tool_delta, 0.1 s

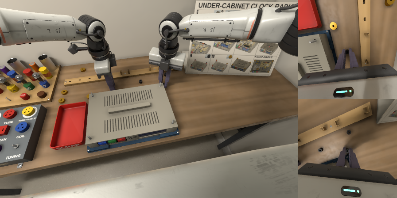R 68 449 399, 0 100 0, 95 0 -32, 14. L -169 449 386, 0 100 0, -20 0 98, 14. Base. Head -10 55. Camera 463, 0 82 57, 100 0 0

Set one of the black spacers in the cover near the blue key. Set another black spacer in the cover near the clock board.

R500500498500500500487 L500500499500500500486
